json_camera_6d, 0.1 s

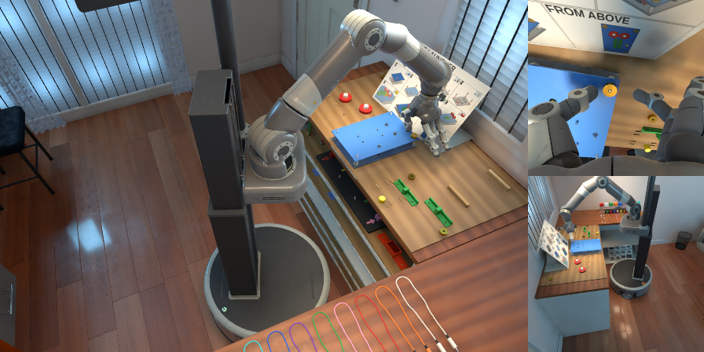R 598 -161 1521, 7 67 74, 50 62 -60, 58, tips 0 -42 168, 30 122 160, 0 39 168, -30 124 157. Base. Camera 1955, -5 -65 -76
{"arm": {"position": [0.598, -0.161, 1.521], "rotation": [0.862, -0.414, 0.294, 0.503, 0.618, -0.604], "gripper": 0.058, "thumb": [0.000, -0.042, 0.168], "index": [0.030, 0.122, 0.160], "middle": [0.000, 0.039, 0.168], "ring": [-0.030, 0.124, 0.157]}, "base": [0.000, 0.000, 0.000]}

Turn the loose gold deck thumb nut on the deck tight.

{"arm": {"position": [0.597, -0.160, 1.525], "rotation": [0.834, -0.446, 0.324, 0.547, 0.595, -0.588], "gripper": 0.052, "thumb": [0.000, -0.040, 0.163], "index": [0.030, 0.125, 0.156], "middle": [0.000, 0.035, 0.161], "ring": [-0.030, 0.124, 0.157]}, "base": [0.000, 0.000, 0.001]}
